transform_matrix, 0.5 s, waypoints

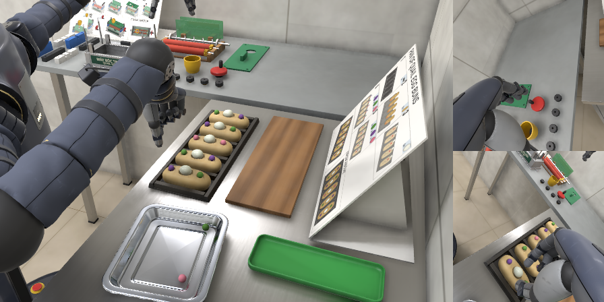R 369 -227 166, 0 0 -100, 26 97 0, 11, tips 15 28 125, 15 65 125, 6 44 74, -10 40 66, -22 39 59. L 501 280 254, 0 0 -100, -100 0 0, 96, tips 15 12 123, 21 -106 124, 4 -106 125, -13 -107 122, -28 -104 102. Camera 291 -941 605, 24 79 -56, 96 -30 -1
right matrix: -0.966 0.258 0.005 0.369 0.258 0.966 0.004 -0.227 -0.004 0.005 -1.000 0.166; gripper: 0.011; thumb: 0.015 0.028 0.125; index: 0.015 0.065 0.125; middle: 0.006 0.044 0.074; ring: -0.010 0.040 0.066; little: -0.022 0.039 0.059
left matrix: 0.001 -1.000 -0.002 0.501 -1.000 -0.001 -0.001 0.280 0.001 0.002 -1.000 0.254; gripper: 0.096; thumb: 0.015 0.012 0.123; index: 0.021 -0.106 0.124; middle: 0.004 -0.106 0.125; ring: -0.013 -0.107 0.122; little: -0.028 -0.104 0.102

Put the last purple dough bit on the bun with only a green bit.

right matrix: -0.967 0.256 -0.003 0.349 0.256 0.967 0.001 -0.280 0.003 0.000 -1.000 0.213; ring: -0.010 0.040 0.065; little: -0.021 0.039 0.058
left matrix: 0.002 -1.000 -0.002 0.501 -1.000 -0.002 0.000 0.280 0.000 0.002 -1.000 0.254
